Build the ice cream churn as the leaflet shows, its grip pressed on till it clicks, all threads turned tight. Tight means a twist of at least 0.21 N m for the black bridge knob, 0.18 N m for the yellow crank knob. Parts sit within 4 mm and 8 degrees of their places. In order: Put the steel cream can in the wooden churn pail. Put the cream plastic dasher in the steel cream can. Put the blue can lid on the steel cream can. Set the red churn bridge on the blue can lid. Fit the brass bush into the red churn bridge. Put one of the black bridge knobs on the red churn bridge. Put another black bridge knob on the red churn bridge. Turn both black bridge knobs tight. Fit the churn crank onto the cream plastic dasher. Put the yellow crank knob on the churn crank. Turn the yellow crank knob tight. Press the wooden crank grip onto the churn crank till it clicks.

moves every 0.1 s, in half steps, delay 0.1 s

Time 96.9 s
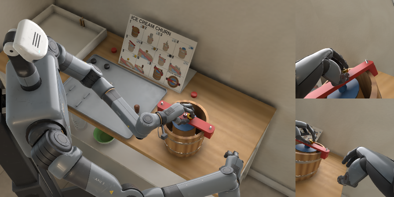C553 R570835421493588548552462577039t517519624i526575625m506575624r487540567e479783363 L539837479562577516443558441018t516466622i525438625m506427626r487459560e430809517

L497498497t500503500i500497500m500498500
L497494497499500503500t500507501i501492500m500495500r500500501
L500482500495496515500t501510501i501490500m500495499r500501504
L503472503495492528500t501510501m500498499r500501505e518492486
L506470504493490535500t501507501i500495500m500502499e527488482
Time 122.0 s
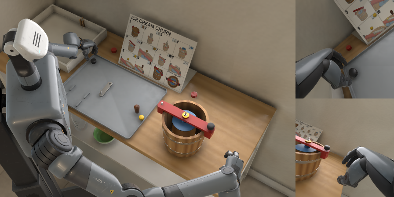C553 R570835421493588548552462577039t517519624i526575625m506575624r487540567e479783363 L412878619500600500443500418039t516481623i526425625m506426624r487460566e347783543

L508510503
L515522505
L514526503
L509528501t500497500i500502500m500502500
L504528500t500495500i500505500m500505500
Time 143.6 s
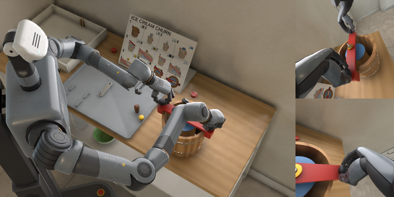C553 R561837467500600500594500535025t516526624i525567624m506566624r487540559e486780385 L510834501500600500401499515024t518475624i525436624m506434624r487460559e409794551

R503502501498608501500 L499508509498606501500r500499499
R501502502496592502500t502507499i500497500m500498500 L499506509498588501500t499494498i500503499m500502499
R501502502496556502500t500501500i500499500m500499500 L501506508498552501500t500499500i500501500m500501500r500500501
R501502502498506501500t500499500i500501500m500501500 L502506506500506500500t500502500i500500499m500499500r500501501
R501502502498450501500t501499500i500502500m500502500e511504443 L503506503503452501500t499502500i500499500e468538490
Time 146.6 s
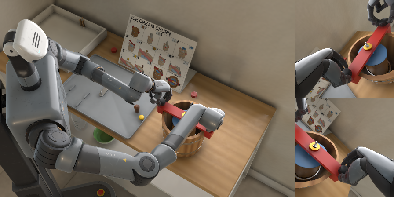C553 R561837467500600499549501587025t517525624i525566624m506566624r487540558e489773383 L511834502500600500414500448024t518475624i525435624m506434624r487460559e414806536

R503500501500592500500 L497504503500590500500t499489497r500499499
R503502501500600500500r500501499 L498504505499598503500
R503502501500606500500 L498506505499604503500
R503502501498610501500 L499506507498606501500
R502504499496608502500 L499508507498606501500
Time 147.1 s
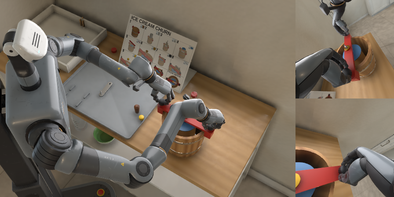C553 R561836468500600501598500519025t516525624i525566624m506566624r487542557e484784389 L510834501499600501405499531024t518475623i525435624m506434624r487458557e409792553

R500504500496598502500t501507498i500497499m500497499e496484599 L501508508498596501500t499493499i500504499m500503499r500499500e544448516
R500502500497562499500t500502500i500499500m500499500 L500506506498560501500t500498500i500501500m500501500r500499500e531480502
R500502500497518499500t500499500i500501500m500501500 L502506506500518500500t500501500i500499500m500499500r500501500
R502502499498462501500t500498500m500501500 L502506504501462502500t500501500i500499500r500501500
R502502499499418503500t501498500i500502500m500502500 L501506502501420502500t499502500i500499500m500498500
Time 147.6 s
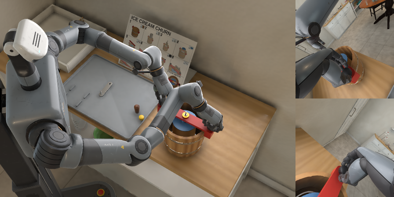C553 R562836468501600500589499454026t516524624i525567624m506567624r487542557e483782406 L510834502501600500443501582026t518475624i525434625m506433624r486457557e417781558

R499500498500398500500t500498500i500503500m500502500e511498398 L501502497500400500500t500503500i500499500m500497500
R499498498502392499500t500497500i500504500m500504500 L501500497501392497500t500504500i500498500m500496500
R499498498502392499500 L502496499501392497500t500502500
R500498500502394499500i500502500r500499504 L504496498501396497500
R500498500503404501500t501500500m500501500r500499505 L504498498501406497500t499500500i500498500r500501505
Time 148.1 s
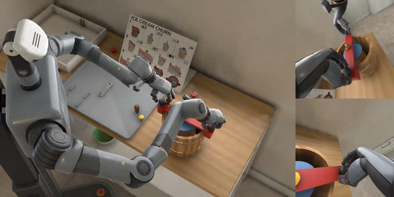C553 R561837468500600499591500541034t516521624i526571624m506571624r487542557e486781385 L510835502499600500400499508033t518479624i526430625m506429624r487458557e409794551

R502500499501414502500i500501500m500501500r500499505 L502500499501416497500
R500500500500420500500t500503500i500499500m500499500r500499507e521458519 L500500500501420497500t499497500i500503500m500501500r500501509
R499498503502426499500t500506500i500496500m500495500 L500498500502424499500t500494500i499506500m500504500
R501496502503430501500 L500498500500428500500t500499500
R498498501501430502500t500501500i500496500m500495500 L499500498500432500500i500505500m500504500e543516441
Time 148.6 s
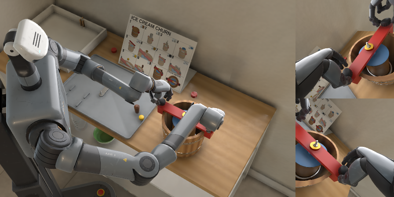C553 R561837467501600499535501594032t517522624i526571624m506571624r487540565e490772386 L511834503500600500424500435032t516478624i525431625m506429624r487460565e417807534

R497500503503446501500i500496500m500496500 L502500499502448499500m500504501
R497500503t500504499i500499500m500499500 Lt501497499i500502499m500500501
R500498500498512501500t500509498i500499499m500499499r500500498 L500500500500512500500t501493499i500503499m500501499r500500499
R502496499497544499500t500513497i500498499m500498498r500500497 L497500499501544502500t501490499i500503499r500500497
R500496500500564500500t500510498m500498499 L497500499501562502500t500492499
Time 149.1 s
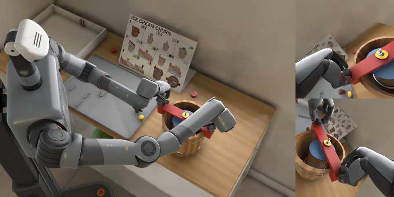C553 R562837467500600500504500600026t517523624i525566624m506566624r487540566e491770397 L511835502500600500447500415027t517478623i525436624m506433625r487460567e422809526

R499498503500570500500t501507499r500500497 L498502501500570500500t500492498i500504499m500501499r500500497
R499498503500574500500t502507499r500500497e484530457 L497502503498574501500m500502499r500500497e459470567
R499498503500578500500t502508498i500496499m500497499e477550475 L497502503498578501500t500491498i500505499m500503499r500500497
R501498502500586500500t503510498i500495499r500500497 L497502503500584500500t499491498r500500497
R501500502500594500500 L497504503500592500500r500500497
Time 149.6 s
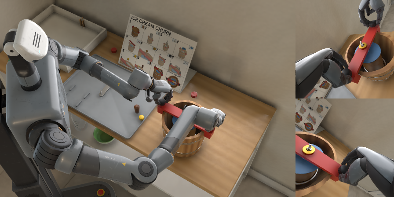C553 R561837467500600500563500577025t516526623i525567624m506566624r487540562e488777382 L511835502500600500407500463024t518476623i525436624m506434623r487460562e413803542

R502500504500600500500i499494499m500496499r500500497 L498504505498600501500
R502500504498608501500t502510498 L498504505498606501500r500499497
R501500502498610501500 L499506507498606501500
R501502502496608502500r500501499 L499506509499606503500
R501502502496592502500t502506499i500497499m500498499e495478597 L499506509499590503500t499494499i500503499m500501500
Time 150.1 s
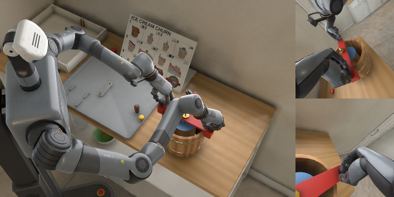C553 R562837467500600501600500494024t516526623i525567624m506565624r487540558e483785394 L510834501500600501415500553024t518475623i525436625m506434623r487459558e412785557

R501502502496556502500t500501500i500499500m500499500r500500501 L501506508498554501500t500499500i500501500m500501500r500500501
R501500502498506501500t500499500i500501500m500501500r500499501 L503506507500506500500t500501500i500499500m500499500e497516493
R501500502499450503500t501499500i500502500m500502500 L502506506500450500500t499502500i500499500m500498500e464544487
R500500500499410503500t501498500i500503500m500503500 L501504502500410500500t499503500i500499500m500498500
R499500498500392500500t501498500i500503500m500503500e511498398 L502500499501394497500t500503500i500499500m500497500
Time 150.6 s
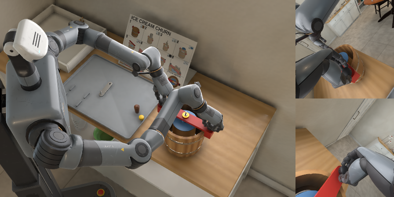C553 R562836468500600500595500469028t516523624i525568624m506567624r487540559e483783402 L510835502500600500432500573027t518476623i525433625m506432624r487459558e415783558

R499500498502390499500t500497500i500503500m500503500 L504496498501390497500i500499499
R499500498501392502500 L504496500501392497500t500501500
R500500500501398502500m500502500r500500501 L502496499501400497500
R502500499503408501500t500500499i500501500m500502500r500500504 L502498499501410497500i500497500r500501502
R501500497503418501500r500500505e520456502 L502500499501418497500i500496500m500499500r500501505
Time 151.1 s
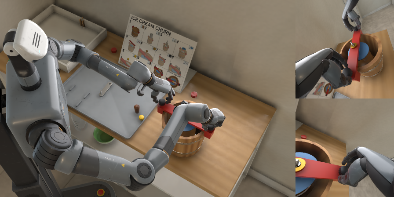C553 R561837468500600499578500562034t517520624i526571624m506571624r487540559e487779383 L511835502500600500401500484032t518479623i525431624m506429624r487459558e410801545

R501498497500424500500t500505500i500497500m500497500r500500507 L502500499502422499500t499497500i500502500m500502501r500501508
R500498500500428500500i500496500m500496500 L500498500502428499500t499495500m500503501
R499500503501428502500i500496500 L500498500500430500500t499499500
R497500503501432502500t500499500i500496500m500496500 L500500500500434500500t500501500i500504500m500505500e541514444
R495500504503456501500i500496500m500496500 L500500500501456502500t501499500i500499500m500501500
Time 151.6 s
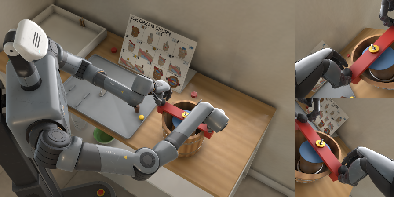C553 R562837467501600499519501598029t517524624i525569624m506568624r487540567e490771391 L511835502500600500436500423029t516477623i525432624m506432625r487460566e419810528

R497500503501486502500t500504499i500499500m500499500 L501500502503488501500t501495499i500501500m500502499r500500499
R501498497498522501500t500510498i500499499m500500499r500500498 L500500500500524500500t501490499i500502500m500503499r500500497
R501498497498552501500t500512498i500499499m500499499r500500497 L497500499500552500500t501489498i500503499
R500498500500566500500t500510498m500499499e497506421 L497500499500566500500t501489498i500503499m500503499r500500497
R501498502500572500500i500497499m500497499r500500497e494508440 L498502501501570502500t500491498m500504498r500500497
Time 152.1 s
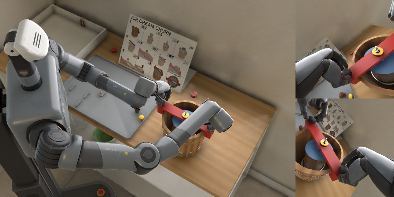C553 R562837467500600499518501598026t516525623i525567624m506567624r487540565e490771391 L511835502500600500436500423025t518475623i525435624m506434624r487460564e419810528

R502500504500576500500t502508498i500496499r500500497 L499502503501576502500t499491498i500504499m500506498
R502498504500580500500t502509498m500496499 L499502503498580501500r500500497
R501498502500586500500m500497499r500500497 L499502503498586501500i500503500r500500497
R502500504500592500500t502510498i500496499m500496499 L499504503498592501500
R502500504500600500500r500500497 L498506505498598501500t498490498r500499498
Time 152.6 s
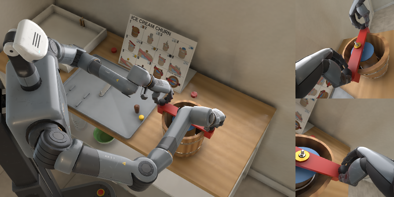C553 R561837467500600499578501562025t516525623i525567624m506566624r487540561e488776381 L511834502500600500401500484024t518475623i525436624m506434624r487460560e410801544

R501500502500606500500 L498506505498604501500
R503500501498608501500 L499506507498606501500
R503502501498610501500r500501499e491500608 L499508509499606503500r500499499
R501502502496586502500t501505500i500498500m500498500 L501506508498584501500t499495499i500501499m500503499
R501502502496546502500t500501500i500501500m500501500r500500501 L500506506498546501500t500501500i500501500m500501500r500501500
